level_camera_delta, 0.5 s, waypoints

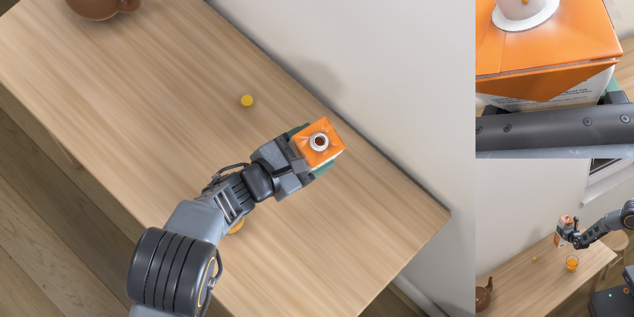R 73 1316 492, 78 28 56, 52 21 -83, 66. Camera 2253, -4 94 34, 100 5 0

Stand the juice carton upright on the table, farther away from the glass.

R589529458482508489498
